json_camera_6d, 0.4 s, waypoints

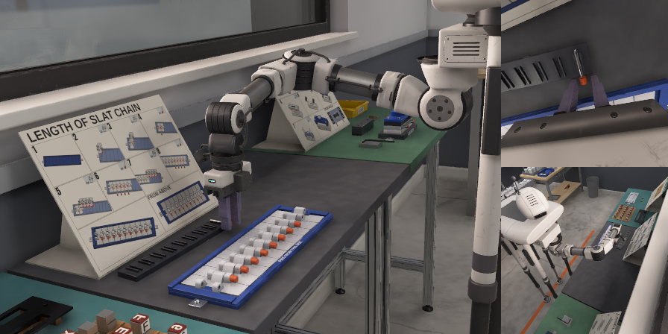R -42 116 1255, 5 96 28, 54 -26 80, 24. Base. Camera 477, -5 -96 -28
{"arm": {"position": [-0.042, 0.116, 1.255], "rotation": [-0.838, -0.114, 0.534, 0.544, -0.256, 0.799], "gripper": 0.024}, "base": [0.000, 0.000, 0.000]}

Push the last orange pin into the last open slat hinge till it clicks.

{"arm": {"position": [-0.042, 0.116, 1.255], "rotation": [-0.838, -0.114, 0.534, 0.544, -0.255, 0.799], "gripper": 0.000}, "base": [0.000, 0.000, 0.000]}
